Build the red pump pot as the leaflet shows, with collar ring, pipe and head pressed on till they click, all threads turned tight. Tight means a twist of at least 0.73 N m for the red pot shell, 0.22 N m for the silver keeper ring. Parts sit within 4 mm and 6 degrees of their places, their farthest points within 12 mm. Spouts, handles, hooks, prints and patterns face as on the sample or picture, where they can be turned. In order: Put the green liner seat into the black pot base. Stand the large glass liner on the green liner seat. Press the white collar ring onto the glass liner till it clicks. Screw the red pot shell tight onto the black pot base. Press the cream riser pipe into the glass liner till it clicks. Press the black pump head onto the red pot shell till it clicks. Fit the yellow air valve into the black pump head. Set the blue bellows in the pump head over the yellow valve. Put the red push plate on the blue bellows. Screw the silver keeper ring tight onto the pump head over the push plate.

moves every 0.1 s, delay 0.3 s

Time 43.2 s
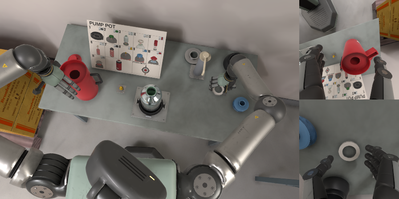C572 R601792366499600499402500519082t500449645i523549647m500549647r477549647e604681302 L403723343500600500416500554126t500576645i523426647m500426647r477426647e355640288

R499498500
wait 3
R499503499
R499508499501500501500
R500513499
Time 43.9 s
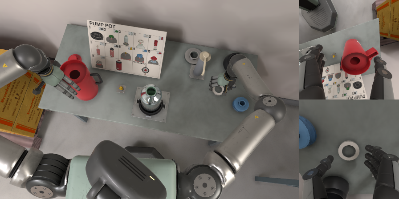C572 R601792366500600500402500519082t500449645i523549647m500549647r477549647e604681302 L403723343500600500416500554126t500576645i523426647m500426647r477426647e355640288

R501516498500500501500
R500514499
R499510499
R499505499501500500500
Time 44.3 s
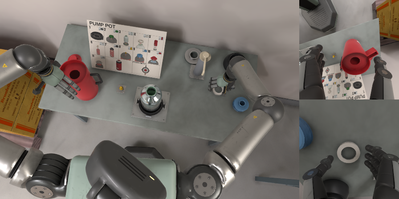C572 R601797366498600500402498519082t500449645i523549647m500549647r477549647e604683302 L403723343500600500416500554126t500576645i523426647m500426647r477426647e355640288

hold
hold
hold
R501499498t500504500i500498500m500498500r500498500
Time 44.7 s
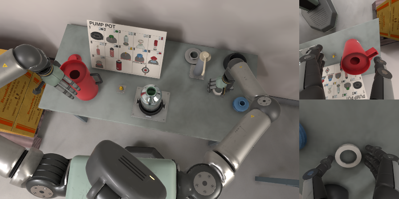C572 R601801366498600501402498519082t500449645i523549647m500549647r477549647e603686303 L403723343500600500416500554126t500576645i523426647m500426647r477426647e355640288

R502499498t500507500i500495500m500495500r500495500
Rt500510500i500491500m500491500r500492500
Rt500510500i500489500m500489500r500490500
Rt500508500i500489500m500489500r500489500
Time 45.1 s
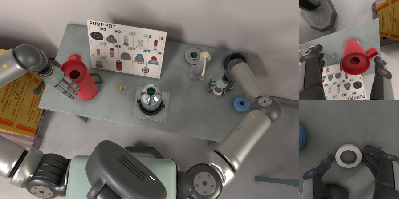C572 R601801366498600501402498519080t500451645i523548647m500548647r477548647e603686303 L403723343500600500416500554126t500576645i523426647m500426647r477426647e355640288

Rt500502500i500489500m500498500r500488500
Rt500511498i500496499m500494499r500496499
Rt500525494i500492498m500487498r500492498
Rt500536489i500487497m500480497r500488497
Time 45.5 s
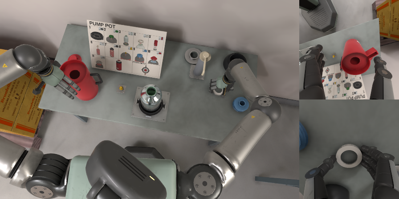C572 R601801366498600501402498519064t500458645i523536647m500540647r477537647e603686303 L403723343500600500416500554126t500576645i523426647m500426647r477426647e355640288

Rt500533490i500486497r500487497
Rt500535489i500481496m500473495r500482496
hold
hold
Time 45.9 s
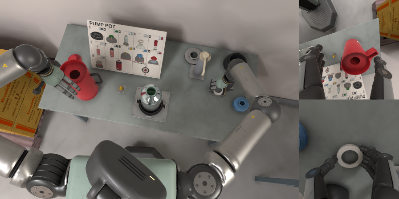C572 R601801366498600501402498519061t500462644i523534646m500541647r477534646e603686303 L403723343500600500416500554126t500576645i523426647m500426647r477426647e355640288

R500494499
R499489498
R495481495
R490475491
R484468486
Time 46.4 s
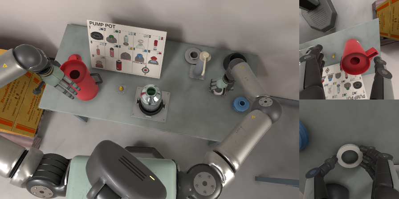C572 R601799366498600501402498519061t500462644i523533646m500541647r477533646e603686302 L403723343500600500416500554126t500576645i523426647m500426647r477426647e355640288

R477465481
R472463476
R469464473
R467464473
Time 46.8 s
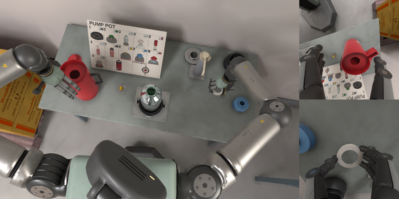C572 R596788362498600501402498519061t500462644i523533646m500541647r477533646e608680297 L404723343500600500416500554126t500576645i523426647m500426647r477426647e355640288

R465465474
R462466476e501486496
R460467480e496481503
R457468484e491476509
